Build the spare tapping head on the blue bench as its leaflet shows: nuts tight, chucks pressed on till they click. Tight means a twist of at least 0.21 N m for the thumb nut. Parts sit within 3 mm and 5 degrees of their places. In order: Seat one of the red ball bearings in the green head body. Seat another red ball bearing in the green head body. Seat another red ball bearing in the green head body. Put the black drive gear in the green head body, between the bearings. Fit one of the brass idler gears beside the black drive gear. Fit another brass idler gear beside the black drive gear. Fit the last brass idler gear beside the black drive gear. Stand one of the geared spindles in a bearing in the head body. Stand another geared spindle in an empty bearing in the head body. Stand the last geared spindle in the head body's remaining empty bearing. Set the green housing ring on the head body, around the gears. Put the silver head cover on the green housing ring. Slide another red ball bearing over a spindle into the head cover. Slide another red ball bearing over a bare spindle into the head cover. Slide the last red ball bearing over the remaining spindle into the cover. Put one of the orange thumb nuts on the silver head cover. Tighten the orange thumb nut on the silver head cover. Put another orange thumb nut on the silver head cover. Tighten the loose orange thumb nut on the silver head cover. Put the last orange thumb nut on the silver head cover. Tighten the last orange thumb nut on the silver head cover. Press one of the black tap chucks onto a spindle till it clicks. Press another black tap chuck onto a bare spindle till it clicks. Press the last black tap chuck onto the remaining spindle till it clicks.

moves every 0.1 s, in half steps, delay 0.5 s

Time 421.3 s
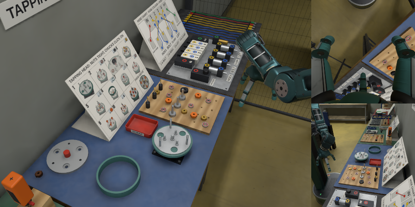C543 R598680461500600500403500526148t500416653i573542653m427542653e599622402

hold
R490500497500494500500t500506500i495497500m505497500
R475500494499486502500t500512500i490494500m510494500
R456500488499478502500t500511500i490494500m510494500
R439498481501470504500t500509500i491495500m509495500
R434498477501466504500t500506500i491495500m509495500
R434498475501464504500t500505500i491495500m509495500
R436498471499462504500t500505500i491495500m509495500
R439496468499462502500t500507500i491495500m509495500
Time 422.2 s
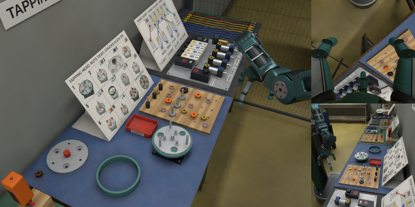C543 R595680460499600500402499520134t500425653i565538653m435538653e598623401

R441496467499464502500t500508500i490494500m510494500
R444496465501464503500t500508500i490494500m510494500
R444496464499464502500t500508500i490494500m510494500
R447494462499464502500t500508500i490494500m510494500
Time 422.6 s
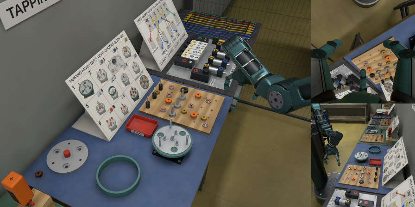C543 R581680455497600499400497494112t500433653i554531653m446531653e593626395

R449494461500464500500t500508500i489494500m511494500
R453494458502464501500t500509500i489494500m511494500
R455494456502464501500t500512500i489493500m511494500
R457492457500464500500t500512500i494496500m507496500
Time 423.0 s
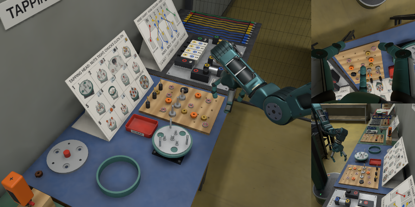C543 R568679448496600499406496467087t500443653i543525653m457525653e589629388

R459492456501464498500t500513499i495497499m505497499
R462492454503464499500t500513499i496498499m504498499
R464492453503464499500t500503499i494496498m506497498
R468490454503464499500t500509497i484491494m516491494
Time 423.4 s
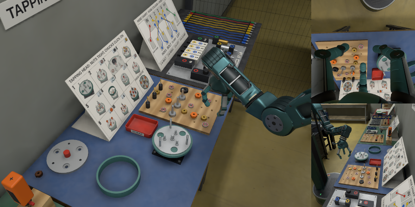C543 R557678439496600498418496442061t500454653i530517653m470517653e586632381

R473490458503468499500t500504500i500500501m500500501
R480492464501474498500t500506498i496497498m504497498
R486496477501482498500t500513496i488493494m512493494
Rt500499502i505503502m495503502
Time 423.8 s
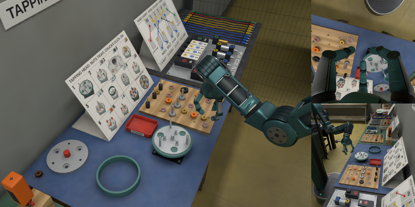C543 R548676429498600499437498422040t500470652i523514652m477514652e585635374

Rt500496503
hold
hold
B505500495
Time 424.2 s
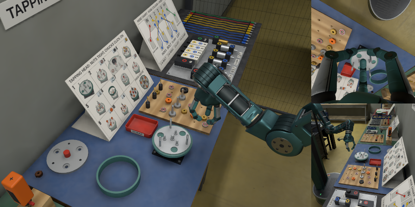C543 R543674421500600500455500410025t500476650i516509650m484509650e586637368

B517500482
B533499465
R492504506 B546498451
B553497444
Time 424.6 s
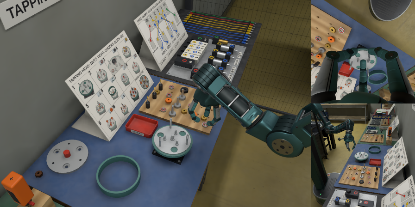C543 R543674420500600500457500410033t500475652i521512652m479512652e586637367

B554497443
R501502503 B550498448
B540498459
B525499473
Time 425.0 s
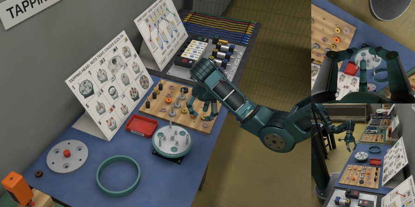C543 R541673429499600501451500413035t500475652i522513653m478513653e581637372

B511500488
R504494493 B511500486
B523499470
R497500501 B534498453
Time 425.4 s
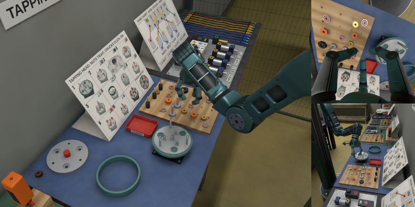C543 R533675452500600500437500422035t500475652i522513653m478513653e565637388

B538498449
B534498456
B523499472
hold
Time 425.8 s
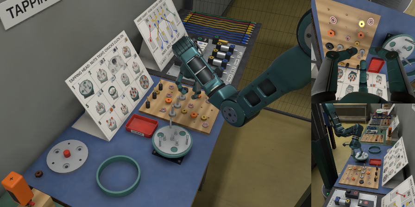C543 R535673458500600500433500426035t500475652i522513653m478513653e560637394

R511492485
hold
hold
hold
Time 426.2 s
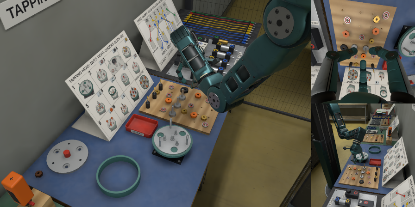C543 R536675477501600500423500436035t500475652i522513653m478513653e554637408

hold
hold
hold
hold
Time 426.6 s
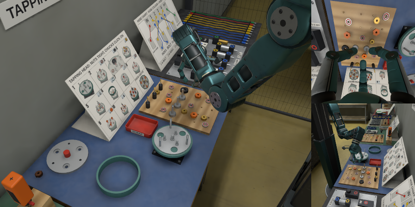C543 R538673475500600500423500436035t500475652i522513653m478513653e553637410

hold
R500522500500490500500
R504546501500482500500
R509570497500480500500
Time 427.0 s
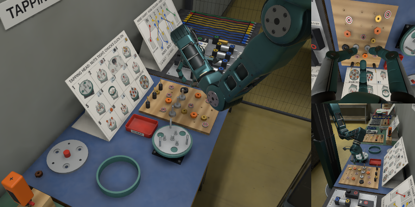C543 R536675477500600500423500436035t500475652i522513653m478513653e553637410

R513584493500478500500
R511588493500478500500
R508580496502478501500
R502550501502474501500
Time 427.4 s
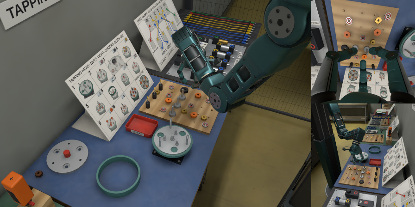C543 R537677476500600500426500433035t500475652i522513653m478513653e554637409

R500522500500468500500
R500506500502466501500
R501504498502466501500
R501502498500466500500
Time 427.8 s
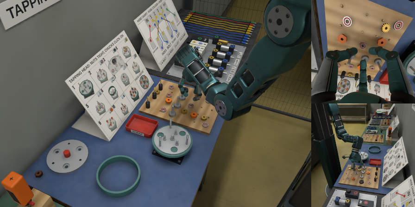C543 R539695475500600499438500422035t500475652i522513653m478513653e558640403

R500502500500468500500
R500504500500468500500
R500504500500468500500
R499502502501480503500
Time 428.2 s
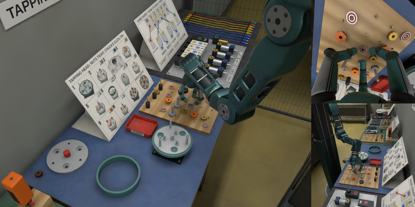C543 R539700475500600500458500409035t500475652i522513653m478513653e560641400

R500500500
R501498498500500500500
hold
R499500502
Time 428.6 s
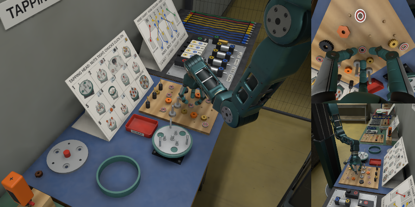C543 R539700475501600500481500402035t500475652i522513653m478513653e562642397

hold
R500502500
R498510499
R498518499
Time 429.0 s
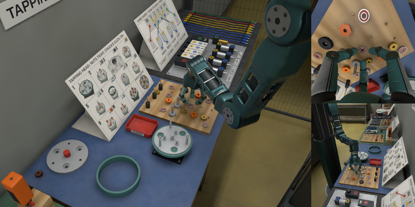C543 R540700475500600500487500401035t500475652i522513653m478513653e563642396

R497524501
R497526501
R500520500
R500512500
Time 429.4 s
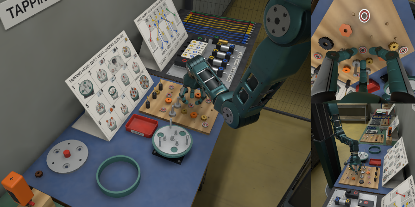C543 R539701475500600500487500401035t500475652i522513653m478513653e563642396

hold
R500502500
hold
Rt500505500i495497500m505497500
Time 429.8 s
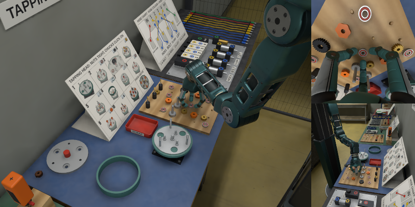C543 R539706475500600500487500401035t500475652i522513653m478513653e562642397

hold
Rt500505500i495497500m505497500
Rt500505500i495497500m505497500
Rt500505500i495497500m505497500
Rt500501500i498499499m502499499
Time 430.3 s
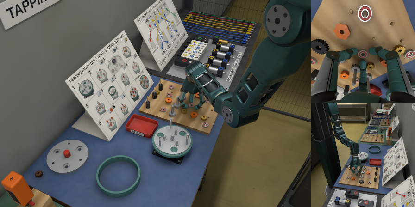C543 R539707475500600500487500401035t500475652i522513653m478513653e562642397

Rt500505498i492496496m507496496
Rt500510495i487492492m513492492
Rt500513493i483490490m516491490
Rt500508496i490494495m509495495
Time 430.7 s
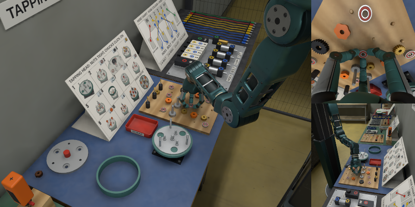C543 R539707475500600500487500401022t500481653i517510653m483510653e562642397

Rt500503499i494497498m505497498
Rt500504498i493496497m507496497
Rt500505498i492495496m508496496
Rt500506497i491495495m509495495
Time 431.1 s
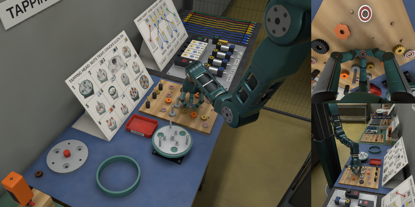C543 R539707475500600500487500401013t500485651i513507651m488507651e562642397

Rt500507497i490494495m510494495
R500492500500496500500i489494494m511494494
R500470500500488500500t500508496i488493493m512493493
R494442492500484500500t500509495i487493492m513493492
R483424474498482499500
R469426452500482500500
R456442434500482500500
R448458420498482499500
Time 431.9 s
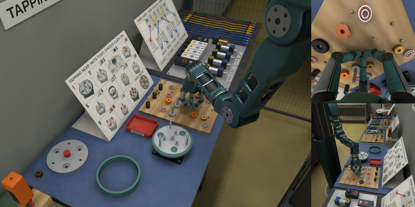C543 R539706475500600500488500401011t500486651i512507651m489507651e562642397

R444462417498482499500
R442464417497482501500
R442464417497482501500
R444464417498482499500
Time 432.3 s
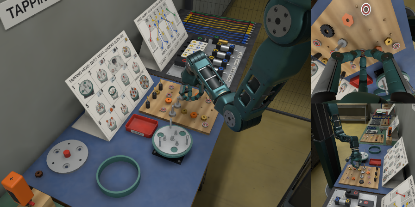C543 R535692470500600501501501400011t500486651i512507651m489507651e563643393

R444462417498484499500
R444464417497484501500
R444466419497482501500
R451484430498482499500
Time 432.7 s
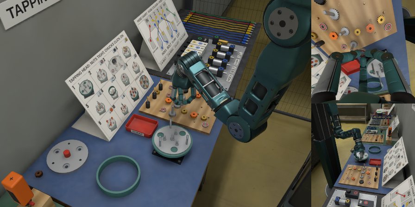C543 R524683453500600501514501401011t500486651i512507651m489507651e565644385

R464514449498482499500
R478550470497482501500
R492580487499482502500
R499588497499482502500
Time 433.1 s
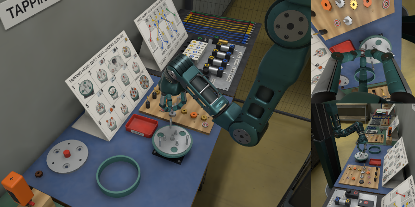C543 R512675435500600501527501404011t500486651i512507651m489507651e565644382

R502578501499484502500
R500552500499488502500
R500524500500494500500
hold
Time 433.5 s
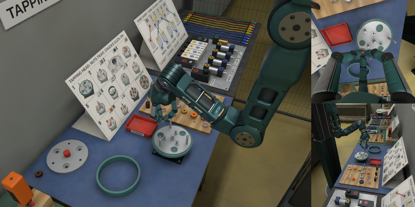C543 R504677423501600500540500408011t500486651i512507651m489507651e566644381

hold
hold
R497502501500500485500
R495506503500500473500
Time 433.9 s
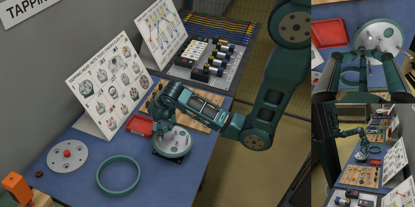C543 R504693423500600500550500413011t500486651i512507651m489507651e571645378

R493510502500500479500
R497512501501500492500
R498508499
R499504497
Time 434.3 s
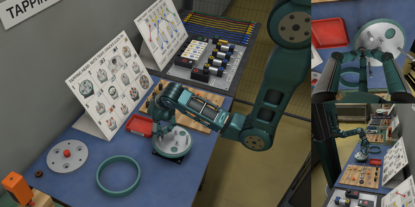C543 R504694423502600500551499414011t500486651i512507651m489507651e571645378

R496502499
R496502501
R497504501500500506500
R502502501500500515500
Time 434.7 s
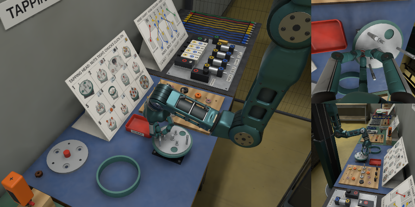C543 R503696424514599500550493414011t500486651i512507651m489507651e564644381

R504502499500500519500
R504502499500500519500
R504502499500500513500
R502500501
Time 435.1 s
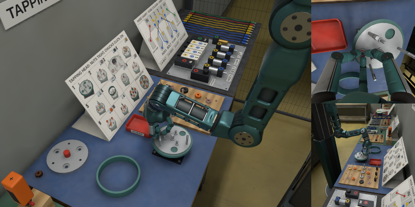C543 R503696423514599500550493414011t500486651i512507651m489507651e564644381

hold
hold
Rt500507496i489494493m511494493
Rt500501499i497498498m503498498
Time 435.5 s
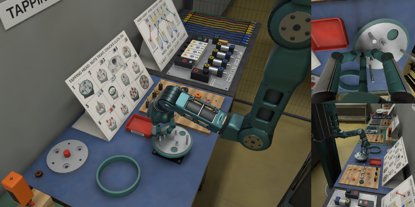C543 R504697423501600500551500414011t500486651i512507651m489507651e570645379

Rt500493501i506504501m493504501
Rt500490502i510506502m490506502
Rt500489502i510506502m490506502
Rt500494501
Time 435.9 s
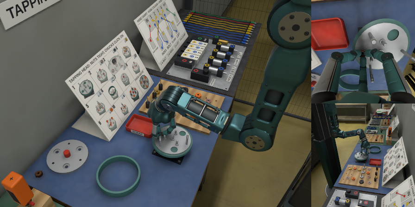C543 R504697423500600500551500414011t500486651i512507651m489507651e571645378

Rt500498500i502501500
Rt500501500
hold
hold
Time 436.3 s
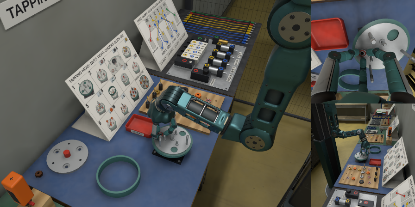C543 R504697423500600500551500414026t500478652i518510652m482510652e571645378

R500476500500502500500
R500448500500504500500t500499500i501501500
R499422504500508500500
R502414513500510500500
R507434538498510499500
R511466566498510499500
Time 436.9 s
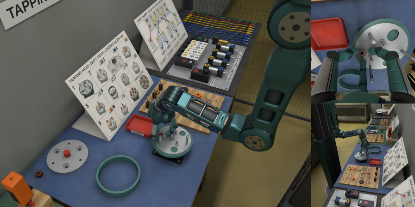C543 R504697423500600500551500414033t500475652i521512652m478513652e571645378

R516492589501512498500
R518508602501512498500
R519516607500510500500
R519516607500510500500
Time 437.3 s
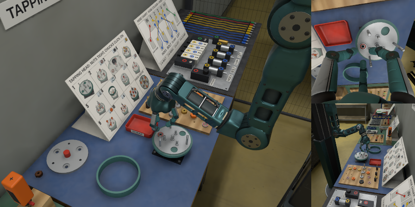C543 R504682425499600501546501411035t500474652i522513652m478513652e568645380

R519516607502510501500
R519516607502510501500
R519516607503512499500
R519516607503512499500
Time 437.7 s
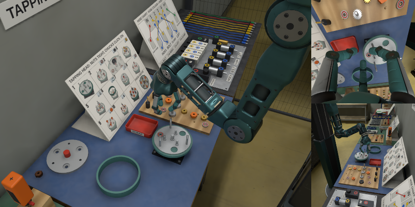C543 R507679442500600500538500408035t500474652i522513652m478513652e561644386

R519516607502510501500
R519514607502510501500
R517514606502510501500
R516516602502510501500
